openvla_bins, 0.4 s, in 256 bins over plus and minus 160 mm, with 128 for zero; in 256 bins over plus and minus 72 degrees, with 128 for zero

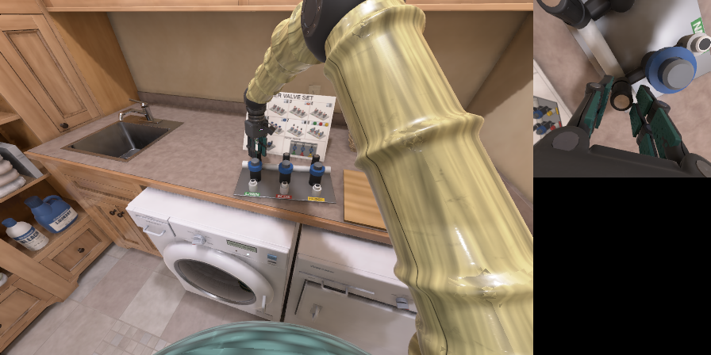R -40 -108 841, -1 77 64, -80 38 -46, 37. Base. Camera 558, 0 -76 -65

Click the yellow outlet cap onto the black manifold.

129 122 122 128 128 128 82 128 128 128
